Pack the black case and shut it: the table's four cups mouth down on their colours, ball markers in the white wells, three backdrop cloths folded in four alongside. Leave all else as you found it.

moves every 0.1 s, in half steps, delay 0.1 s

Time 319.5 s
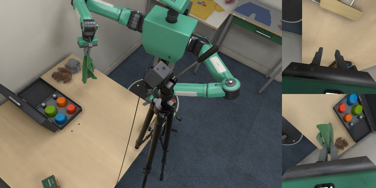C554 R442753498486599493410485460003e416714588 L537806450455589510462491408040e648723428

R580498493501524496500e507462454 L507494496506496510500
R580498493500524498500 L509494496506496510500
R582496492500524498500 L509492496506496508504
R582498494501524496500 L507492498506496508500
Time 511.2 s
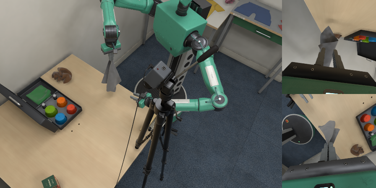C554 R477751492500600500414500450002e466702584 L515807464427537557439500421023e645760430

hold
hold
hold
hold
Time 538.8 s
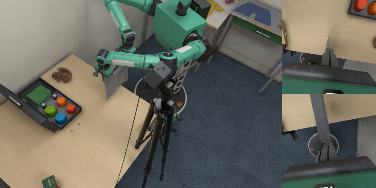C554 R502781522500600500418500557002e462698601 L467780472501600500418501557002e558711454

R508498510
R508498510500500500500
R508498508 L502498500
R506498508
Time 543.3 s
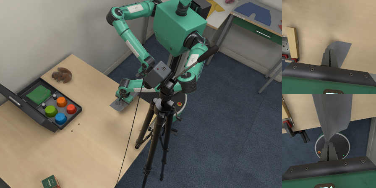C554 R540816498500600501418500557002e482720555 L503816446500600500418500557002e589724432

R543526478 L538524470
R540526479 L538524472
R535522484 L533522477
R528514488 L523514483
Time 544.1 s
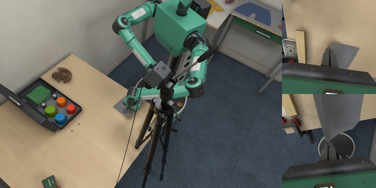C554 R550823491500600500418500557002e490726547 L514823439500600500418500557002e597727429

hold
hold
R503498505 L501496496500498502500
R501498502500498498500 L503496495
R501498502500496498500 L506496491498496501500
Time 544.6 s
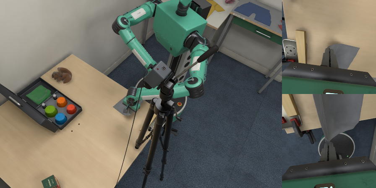C554 R550823491500600500418500557002e490726547 L514823438500600500418500557002e598727429

R501498502500494498500 L509496490498494501500
R502498500500494500500 L509496488498494500500
R502498500500494500500 L511496488498494500500
R500498500 L511496488498494500500
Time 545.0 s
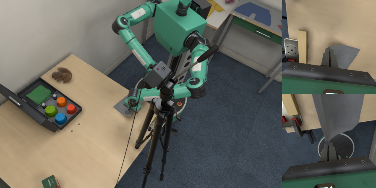C554 R550823490500600500415500553002e490726547 L516823437500600500416500554002e600727428

R500498500500494498500 L509496488500494502500e504498499
L506496491500494502500
R501498502502496499500 L506496493
hold
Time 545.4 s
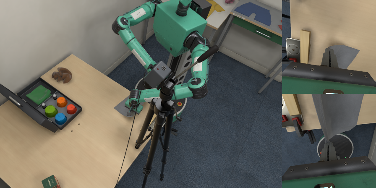C554 R549823489501600500414501551002e489726547 L518823435500600501414499550002e602726428

hold
R503498505500500500500 L500498500
hold
hold
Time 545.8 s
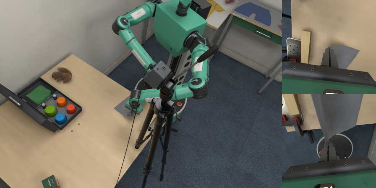C554 R549823489500600500414500550002e489726547 L518823434500600500413499550002e602726428

hold
R506502500500506498500 L495502503498504500500
R512508495500512498500 L488506507498510500500
R519514490502518500500 L481512512498518500500
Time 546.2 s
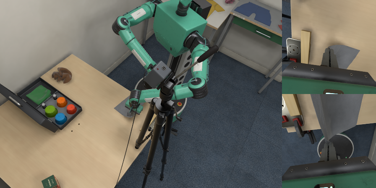C554 R550824488501600500416501554002e490727546 L517824435500600500415500553002e600727428

R522516487502524500500e516530485 L476516515498524501500
R519518490500524498500e506544491 L475518516498526500500
R511518497497522495500e496542499 L475518516497522497500
R503518505494514492500e483532510 L477516517491514494500
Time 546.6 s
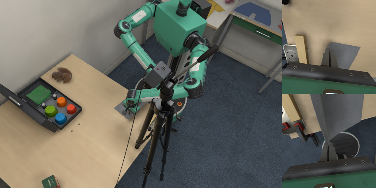C554 R553828486501600499425501567002e492733545 L512828438501600499425501566002e594729430

R495520511489504487500e470524521 L481516518488506491500
R490520516487500484500e459522531 L481518518486500488500
R487518519487500484500e456522534 L482520516485500486500
R484518521487500486500 L481518518485500486500
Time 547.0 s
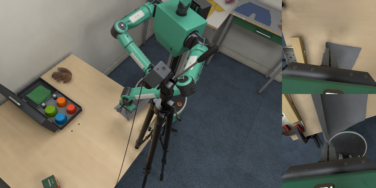C554 R551832488510599491427513568002e485737550 L508832441509599491427513567002e583730434

R484518523489500487500 L481516518487500486500e446520526
R484514523489500487500 L481512520486500488500e455532522
R484514523489500487500 L481514520488500489500
R484514523489500487500 L479514519488500489500
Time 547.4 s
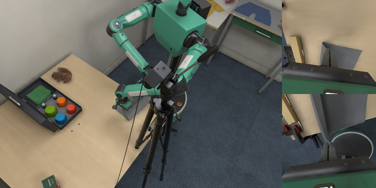C554 R547836491518597483429525566002e477740558 L504836445518597483429525566002e573735439

R482514522491500487500 L479512519488500489500
R482514522491500487500 L479512519486500490500
R483514525491500487500 L481512520486500490500
R482514524490500489500 L480514522490500491500
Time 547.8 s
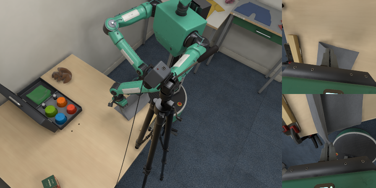C554 R543839495526594476432535564002e470745567 L500839449526593475432536563002e563738445

R482514524492500490500 L478512521492500492500
R482516522494500492500 L479514519491500494500
R482516522496500493500 L479514519493500494500
R482514524496498493500 L481514520493500494500
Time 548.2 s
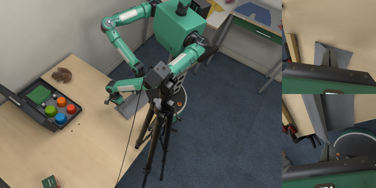C554 R538842499531591471434542562002e465749575 L495842453531590471434543561002e555742452

R482514524494498492500 L481512520493500494500
R482516524494500492500 L478514521491500494500
R482516522494500492500e485514533 L478514521493500494500
R482516522494500492500 L479514519493500494500
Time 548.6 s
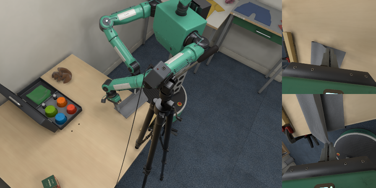C554 R534845504535588467436548560002e461752583 L491845458536587467436549559002e548747460

R482514522496500493500 L481514518493502496500
R486514521497500495500 L483512516493502496500e482536532
R490510516497500495500 L488508514495500497500e488538524
L496504507
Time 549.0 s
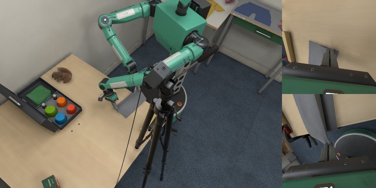C554 R530848507538585464438552559002e458754589 L487848461539585464438553557002e544753466

hold
hold
hold
hold
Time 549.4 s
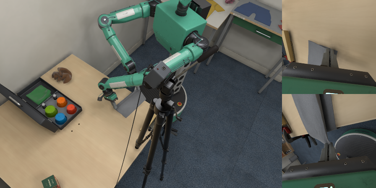C554 R529848507539585464439553559002e458755589 L487848461539585464438553557002e544753466

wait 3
R503498503495498497500 L502498499495502497500
R504498501490498491500 L502498499492502492500
R506500501487500484500 L502500500487502486500
R506500501484500482500 L502498500484500483500
R506500501482500481500 L504498499482500481500
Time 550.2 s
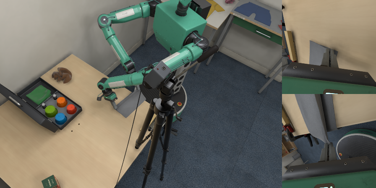C554 R530848507545579459442561554002e457759595 L487849461545579458442561554002e540757473

R506498501482500481500 L504498499482502481500
R506498500484500483500 L502496499483502485500
R506498500487500486500e502538533 L504496501488502489500
R504498501 L504496499493502494500
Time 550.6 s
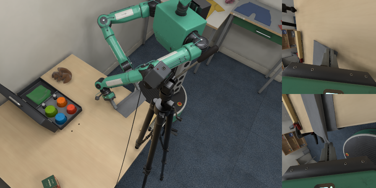C554 R530848507554568450450574546002e457766602 L487848461554568449450574546002e537762481

R504498501
hold
L502500500500500500500
hold
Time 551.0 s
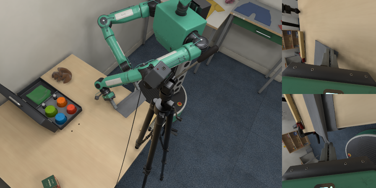C554 R530848507555566448452575545002e457766603 L488848461555566448452575545002e536762482

L502498500
hold
hold
R502500500 L503498503
L503500505
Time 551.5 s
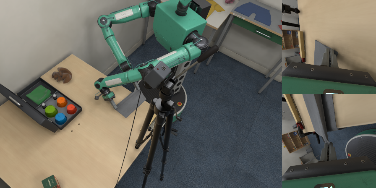C554 R530848507555566448452575545002e457766603 L487848461555566448452575545002e536762482

R502500500
hold
hold
L504498501500498500500
hold
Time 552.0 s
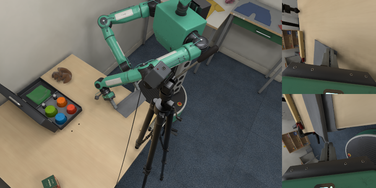C554 R530849507555566449452575545002e457767603 L487849462555566448452575545002e536763483

hold
hold
R502498499498500500514 L502498500500500500514
hold
R504500501500500500500
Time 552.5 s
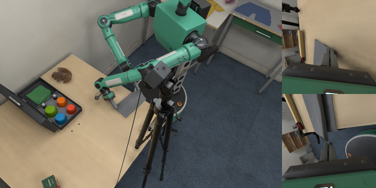C554 R530849506555565448452576544015e457767604 L487848462556565448452576544014e536763483

hold
R502498500
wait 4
L504502501
hold
hold
hold
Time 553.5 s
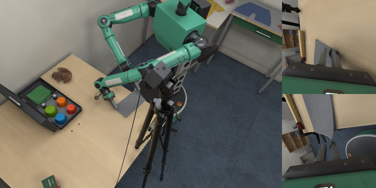C554 R530849507555565448452576544016e457767604 L487848462555565448452576544015e536763483

R500496502 L501500504501502502500
R495492505 L496498509
R489492510502502500500 L490498514503500503500
R486492513503502503500 L487496519503500503500
R488494516 L485494519503500503500
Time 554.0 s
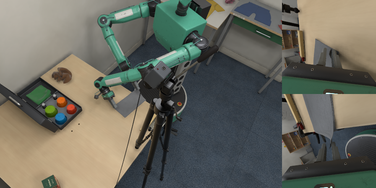C554 R528848508555566448452575545016e456765606 L486848464554567449451574546016e535763485

R487494517503500503500 L483492516503500505500
R487494517503500505500 L486490515505500505500
R488490514505500505500 L486484513505500505500
R491486512505500505500 L489482512505500505500
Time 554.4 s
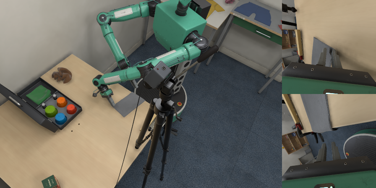C554 R524847511553568450450573547016e454762608 L482847467552570451449572548016e534762486

R490484514505500505500 L489480512504500507500
R490482514505500505500 L492478508506500508500
R493482513505500505505 L497476503506500508500
R495478511505500505500 L504470493509492515500e518474453
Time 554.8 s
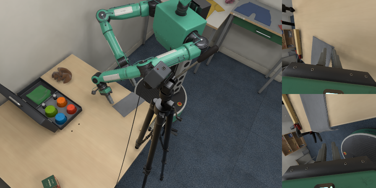C554 R522843514550572452448569550016e453756609 L479843469549574454446567551016e535757483

R495474511505500505517 L510460486511486523500
R495466511505500505500 L516454477514482528500
R497462512503502503513 L521452474514482528500
R499458514503502503500e496466509 L521450474514482528500
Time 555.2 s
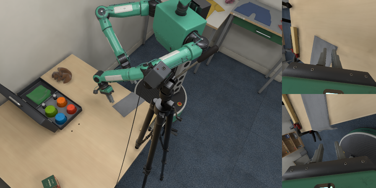C554 R520838516548575454446566552044e452749610 L481835466540584464432554550016e543746466

R499458514501502502507e495464511 L519450474514482528500
R500464510501502502500 L519452474514482528500
R500476508 L521454474514480528500
R501486504 L525454475512478526500
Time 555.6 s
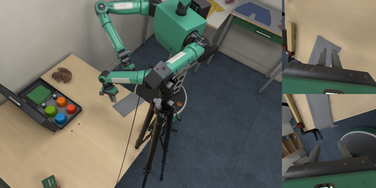C554 R519830519546576455446564554054e451742613 L485825461525594476417533544016e557737450

L531458477510474519500
R504498501 L536460478509470515500
L541462477509468515500
L543464478507468512500
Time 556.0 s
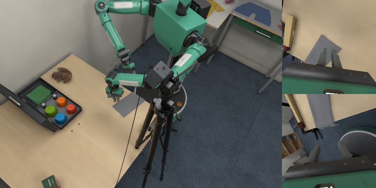C554 R519829519546576455446564554054e451742613 L491817455515598487406518528016e571732440

L545464478507468512500
L543464478507468512500
L543464478507468512500
L543464478507468512500
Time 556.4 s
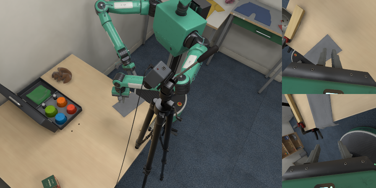C554 R519829519546576455446564554054e451742613 L500809450507600495400508506016e586730433

L542464480505466512500
L545470485506466510500e560488482
L547476493505466505500e553488486
L551482501501466502500e552488488
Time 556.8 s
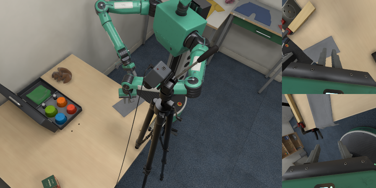C554 R519829519546576455446564554054e451742613 L509803446500600500402500482016e600727428

L554490505500466500500
L556492508500466500500
L557492510500464500500
L559492511500464500500
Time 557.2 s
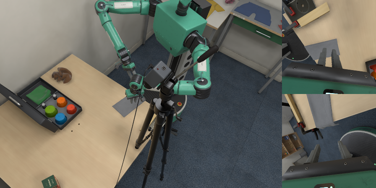C554 R519829519546576455446564554054e451742613 L520801447499600500409499458016e611725427

L555492510500466498500
L546494507500472498500
L535494507500478498500
L521496505500488500500
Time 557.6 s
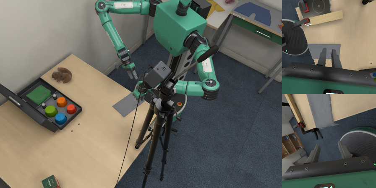C554 R519829519546577455446564554054e451742613 L530800449499600500421499439016e620725426

L507498504
hold
hold
hold
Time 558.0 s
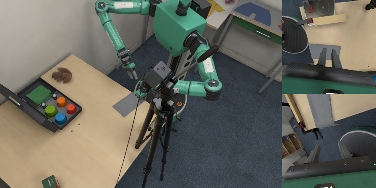C554 R519829519546577455446564554054e451742613 L532800449499600500423499436016e621726426

hold
R502498500
R507498498498500500500
R516500492495500495500
R529500485490500491500
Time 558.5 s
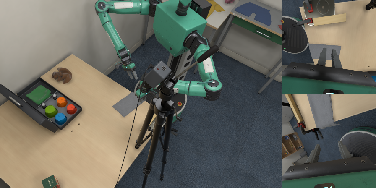C554 R521829518547575454446566553054e451743612 L532800449499600500423499436016e621726426

R539500477484498488500
R549498469479498484500e505544487
R557498463476500482500e509552482
R562494458472500479500e513564483
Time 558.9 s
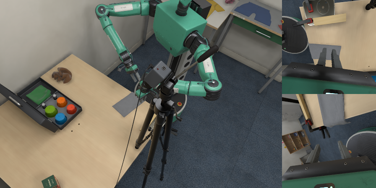C554 R530829511555563445454578543054e452752609 L532800449499600500423499436016e621726426

R567490453469502476500e518580484
R566484451465508475500
R565480448461512474500
R559478447459518473500
